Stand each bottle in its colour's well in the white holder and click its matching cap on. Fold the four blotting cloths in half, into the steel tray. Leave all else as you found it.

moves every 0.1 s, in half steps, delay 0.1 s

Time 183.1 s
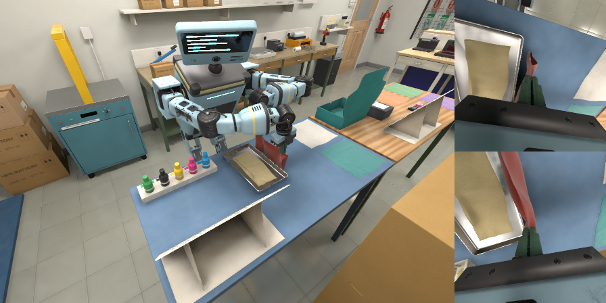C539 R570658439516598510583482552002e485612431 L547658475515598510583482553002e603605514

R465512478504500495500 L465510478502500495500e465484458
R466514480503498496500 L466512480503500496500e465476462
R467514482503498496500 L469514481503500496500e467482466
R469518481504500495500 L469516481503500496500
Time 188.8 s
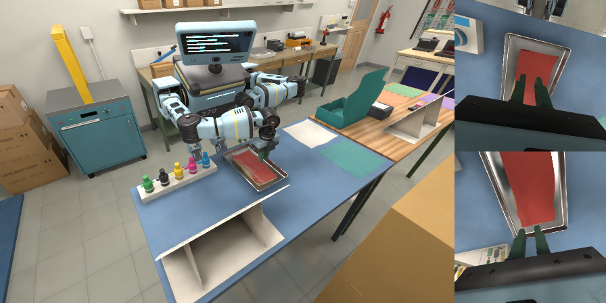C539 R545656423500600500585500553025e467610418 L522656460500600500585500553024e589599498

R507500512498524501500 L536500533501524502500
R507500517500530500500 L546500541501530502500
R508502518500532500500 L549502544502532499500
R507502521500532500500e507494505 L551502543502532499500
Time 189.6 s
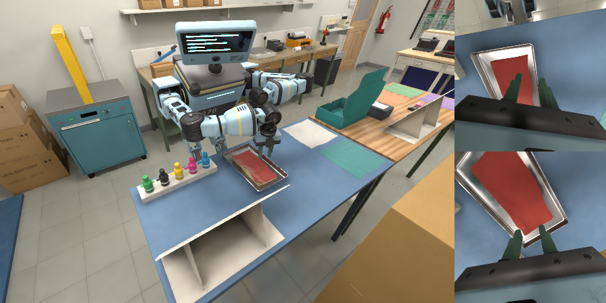C539 R547656430500600500599500516034e470609420 L540656475500600500599500516034e605602517

R503500530500532500500 L554500532500532500500e527502561
R503500530500532500500 L553500530500532500500e526498563
R501500531498532501500 L553500530500532500500
R502500533498532501500 L550500529500532500500
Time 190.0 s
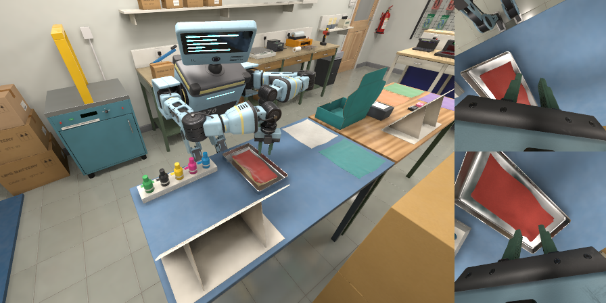C539 R548656437500600500600500492034e472610421 L552656482500600500600500492034e612603531

R503500535500530500500 L552500528500532500500
R503500535501530502500 L553500526499532498500
R504500537501532502500e512494509 L552500524499532498500
R505500538500532500500 L551500522502530499500
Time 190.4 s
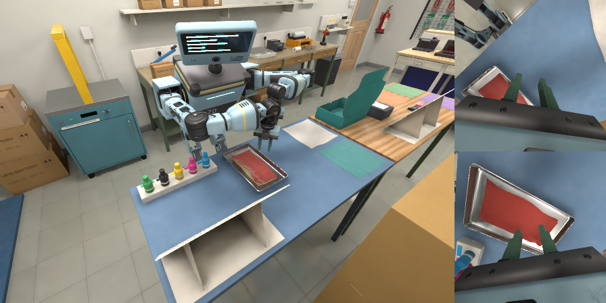C539 R549656444500600500595500468034e474610422 L563656488500600500595500468034e616605545

R504500541500532500500 L553500521502530499500
R504500541500532500500 L552500519500532500500
R505500543500532500500 L551500518500532500500
R506500544500530500500 L550500516500532500500
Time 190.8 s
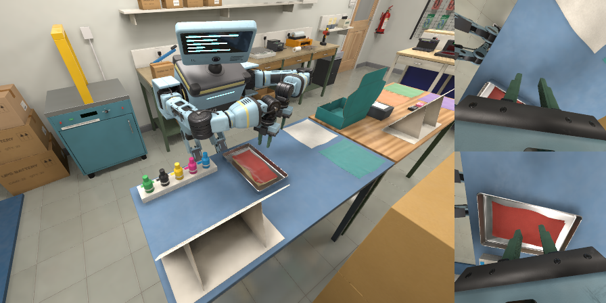C539 R550656453500600500584500446034e478609425 L575656492500600500585500447034e617607557

R506500544500530500500 L549500514500532500500
R509500545500532500500 L546500513499532498500
R510500547500532500500 L546500513499532498500
R510500547500530500500 L545500512500530500500
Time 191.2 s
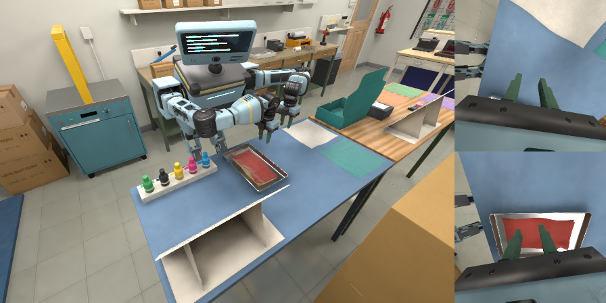C539 R551656463500600500569500428034e482610428 L585656496500600500569500428034e617608566

R508500539500524500500 L536500507500524500500
R506502527500516500500 L523500504502516499500
R503500514500508500500 L511500503502508499500
hold
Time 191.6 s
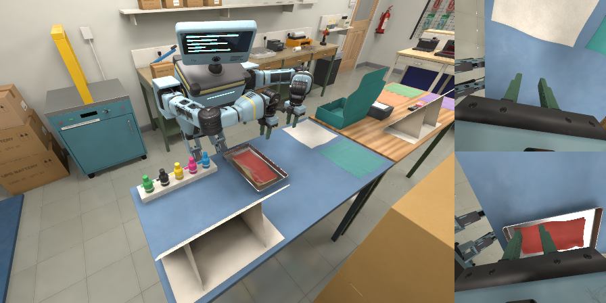C539 R553656471500600500555500416034e486610432 L593656497500600500555500416034e616609570

R500500500 L500500500
hold
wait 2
B500501500
B500504500
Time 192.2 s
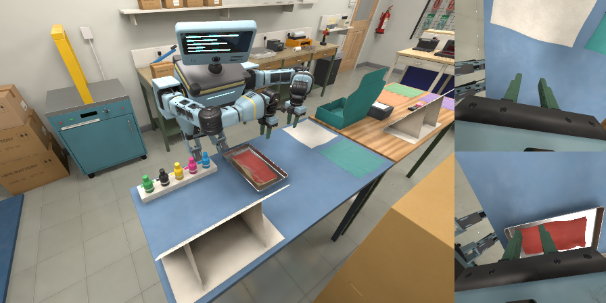C539 R553656472500600500554500416034e486610432 L593656498500600501554500416034e616609571

B500508500
B500512500
B499516500
B499520500
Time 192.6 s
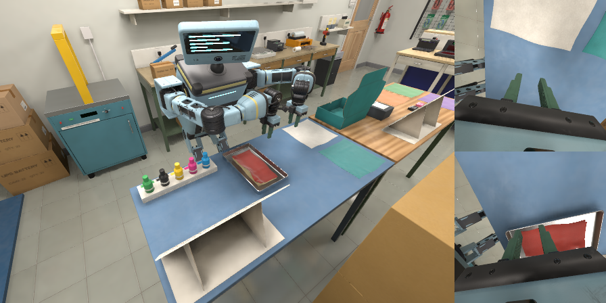C539 R556656474500600500554500416034e489610434 L597656500500600501554500416034e619609572

B499524500
B499527500
B499529500
B499532500
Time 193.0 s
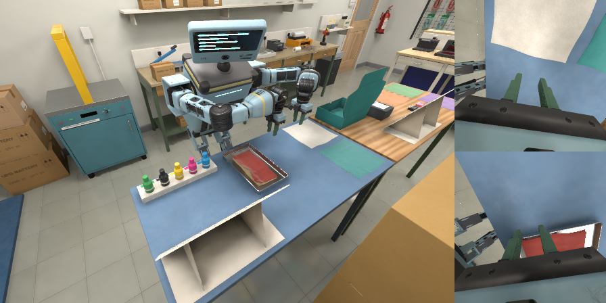C539 R565656480500600500554500416034e497610440 L605656506500600501554500416034e627609578

B499534501
B499536501
B498537500
B498537500
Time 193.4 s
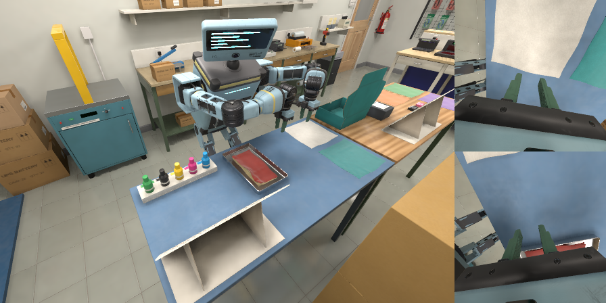C539 R578656489500600500554500416034e509610448 L618656515500600501554500416034e639609587

L500500500 B499538500
B499538500
B499537500
B499536500
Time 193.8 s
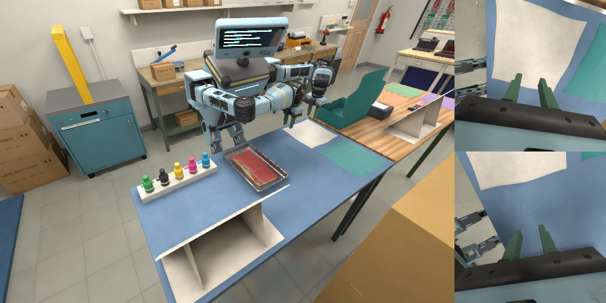C539 R591656498500600500554500416034e523610457 L632656524500600501554500416034e653609596

B499535500
B498533500
B498530501
B499527501
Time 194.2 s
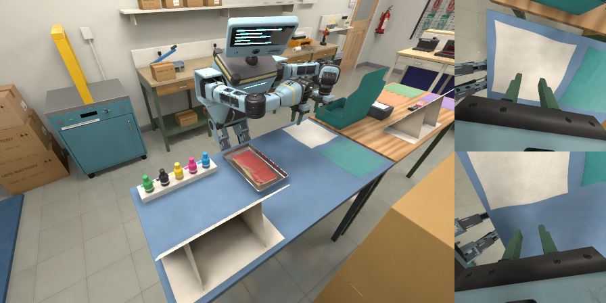C539 R604656507500600500554500416034e536610466 L644656533500600501554500416034e665609605

B500524500
B500521500
B499518500
B499514500
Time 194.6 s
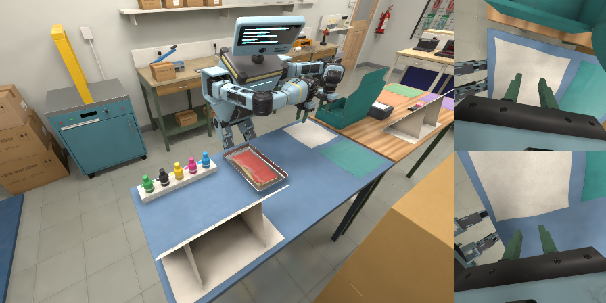C539 R612656513500600500554500416034e545610472 L653656539500600501554500416034e674609611

B499510500
B500505500
hold
hold
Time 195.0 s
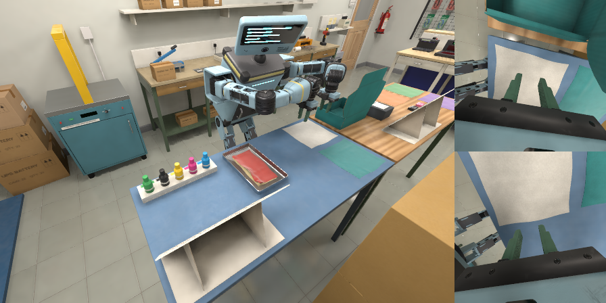C539 R615656515500600500554500416034e548610475 L655656541500600501554500416034e678609614

hold
hold
hold
hold
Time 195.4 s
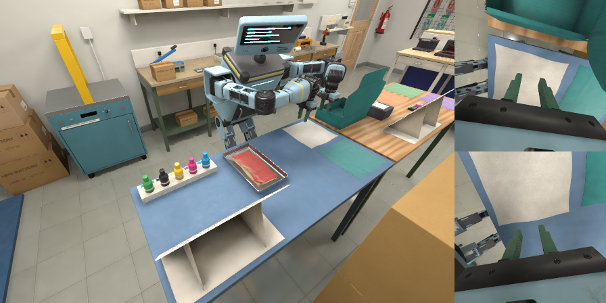C539 R615656515500600500554500416034e548610475 L655656541500600501554500416034e678609614

hold
R501516497 L501516497
R503532496 L504532495
R504550495 L508550493
R506560494 L507560492
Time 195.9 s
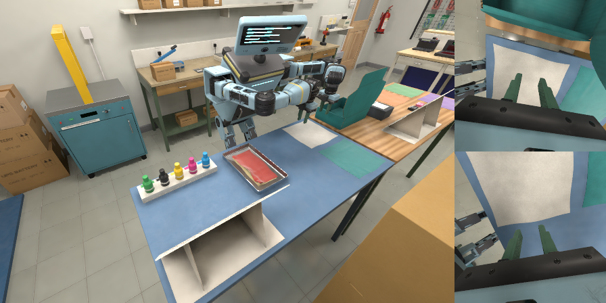C539 R615660514500600500554500416034e548612475 L656660540500600501554500416034e678610613

R503566496500502500500 L504566495
R501566497 L504566498498502501500
R499566498 L502566499
R500564500e496528502 L500564500499500498500
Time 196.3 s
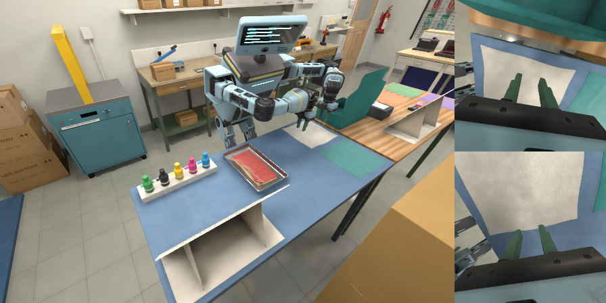C539 R616673514500600500554500416034e548620475 L657673539500600500554501416034e678615613

R500550500 L500550500
R500534500 L500534500
R500518500 L500516500
R500506500 L498506501
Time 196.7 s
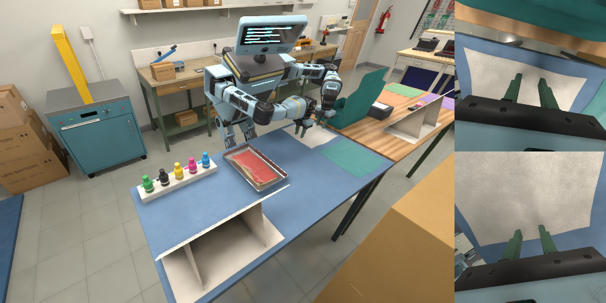C539 R616684513500600500554500416034e548625476 L657684539500600500554500416034e678619612

hold
L500500500
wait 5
R499500498
R499504498 L500504500
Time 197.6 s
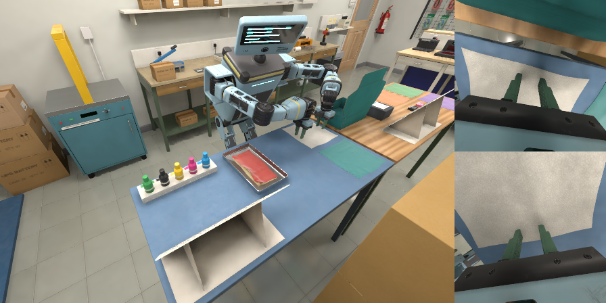C539 R616685513500600500554500416034e548625476 L657685539500600500554500416034e678619612

R500506500 L500506500
R500506500 L500506500
R498506501 L500506500
R498506501 L500506500
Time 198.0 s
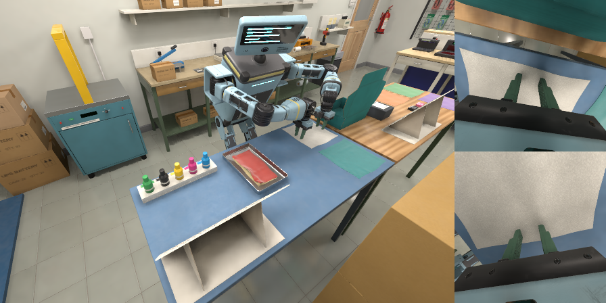C539 R616686513500600500554500416034e547626476 L657686539500600500554500416034e678619612

R500506500 L500506500
R500506500 L500506500
R500508500 L500506500
L500508500
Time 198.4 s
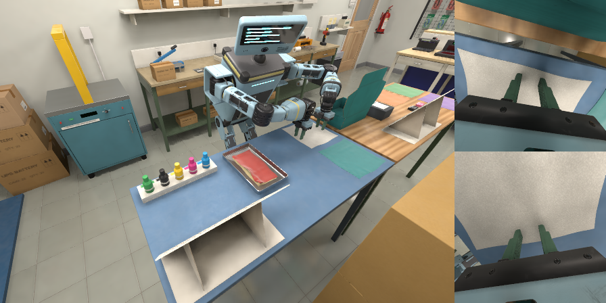C539 R615687513500600500554500416034e547626476 L657687539501600500554500416034e678620612

R500506500
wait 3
R500506500500500500497 L500506500500500500497
hold
R500506500501500502497
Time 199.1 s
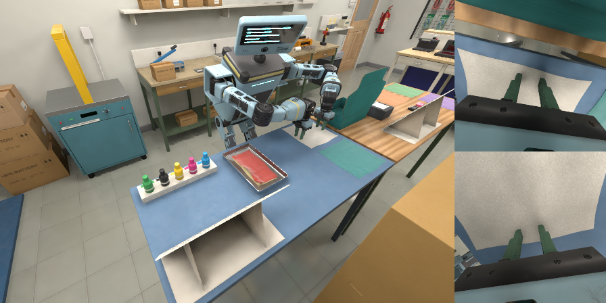C539 R615687513500600500554499416032e547626476 L657687539501600500554500416033e678620612

L500506500498500501497
R500506500500500500497
L500506500500500500497
R500506500501500502497
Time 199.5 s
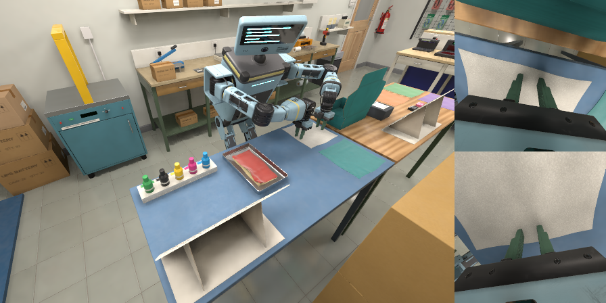C539 R616687513500600499553499416027e547626476 L656687539500600500554500416030e678620612

L502504499500500500497
R500506500500500500497
L502506499498500501497
R499506503500500500497
